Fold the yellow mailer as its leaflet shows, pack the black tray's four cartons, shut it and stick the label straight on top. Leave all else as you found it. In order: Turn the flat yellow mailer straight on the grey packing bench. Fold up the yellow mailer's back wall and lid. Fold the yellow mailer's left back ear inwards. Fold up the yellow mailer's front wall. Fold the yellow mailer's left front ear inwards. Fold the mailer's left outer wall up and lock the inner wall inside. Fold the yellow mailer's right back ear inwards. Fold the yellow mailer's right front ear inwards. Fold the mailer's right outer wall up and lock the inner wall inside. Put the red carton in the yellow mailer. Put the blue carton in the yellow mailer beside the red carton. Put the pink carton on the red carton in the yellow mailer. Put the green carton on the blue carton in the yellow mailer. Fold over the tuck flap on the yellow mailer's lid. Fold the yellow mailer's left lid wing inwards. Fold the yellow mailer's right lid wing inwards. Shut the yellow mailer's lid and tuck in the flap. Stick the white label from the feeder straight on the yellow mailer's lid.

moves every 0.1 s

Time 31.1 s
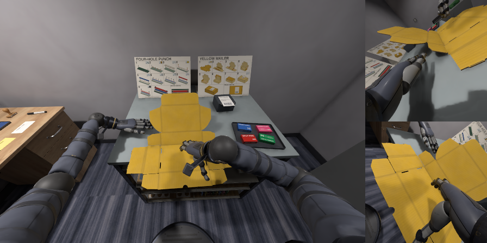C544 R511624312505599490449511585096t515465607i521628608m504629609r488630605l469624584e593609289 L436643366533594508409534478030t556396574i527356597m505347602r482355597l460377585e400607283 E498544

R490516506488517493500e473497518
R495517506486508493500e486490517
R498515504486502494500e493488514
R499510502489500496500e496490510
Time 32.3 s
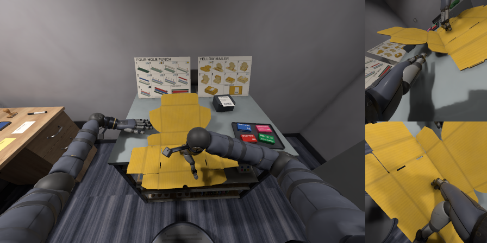C544 R507633315514593467467536587096t515465607i521628608m503625610r488630605l469624584e585602300 L435643367533594508409534478030t556396574i527356597m505347602r482355597l460377585e400607283 E498544

R495506504m503506500
Rm504509499
Rm504511498
Rm504512497
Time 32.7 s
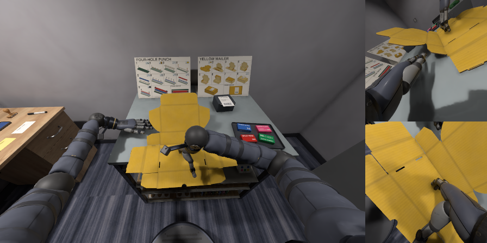C544 R505633317514593467467536587096t515465607i521628608m503623611r488630605l469624584e584602301 L435643367533594508409534478030t556396574i527356597m505347602r482355597l460377585e400607283 E498544

Rm504513496
Rm503512496
hold
hold
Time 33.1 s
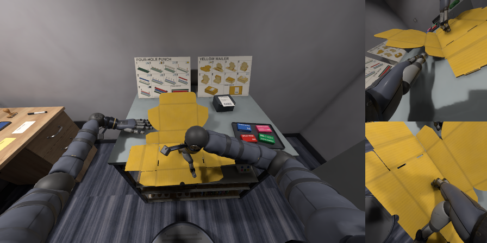C544 R505633317513593467467536587096t515465607i521628608m506632608r488630605l469624584e584602301 L435643367533594508409534478030t556396574i527356597m505347602r482355597l460377585e400607283 E498544

hold
Rm500503499
Rm500502500
Rm500500501
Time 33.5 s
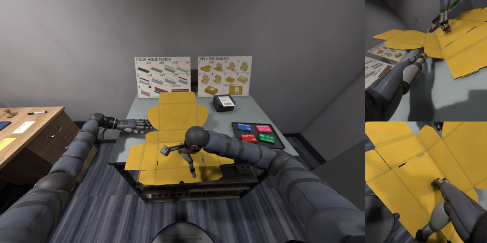C544 R505633316513593467466536587096t515465607i521628608m506635606r488630605l469624584e584602301 L435643367533594508409534478030t556396574i527356597m505347602r482355597l460377585e400607283 E498544

Rm499499502 L499502498495500500500
Rm499498502 L498503493488500500500
Rm499497503 L497503487481501500500
Rm499496503 L496502482476501500500
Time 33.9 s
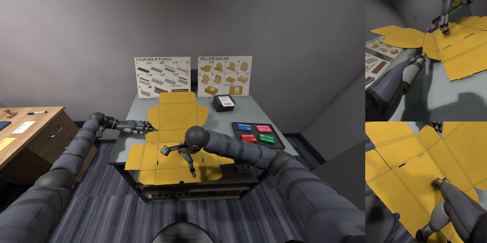C544 R505633317513593467466536587096t515465607i521628608m505634606r488630605l469624584e584602301 L435644364533594497409531474030t556396574i527356597m505347602r482355597l460377585e401605286 E498544

Rm499495504 L497498477478501501500
Rm499495504 L499492471485501503500
Rm498494505 L501485464492500505500e475505472
Rm498494505 L504479459496497507500i500503503
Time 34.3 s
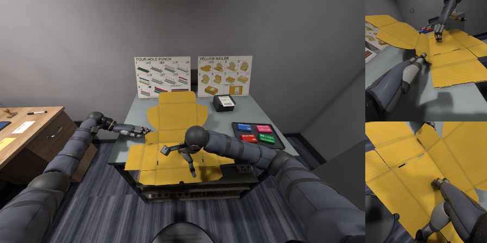C544 R505633317513593467466536587096t515465607i521628608m505633607r488630605l469624584e584602301 L434641351530591472408521468030t556396574i526356597m505347602r482355597l460377585e395605281 E498544

Rm498493505 L512477458497492510500i501503503
L521476459497486512500i502502501
Rm499493505 L530478464497481512500i503499498
L538481470497479512500i504497496
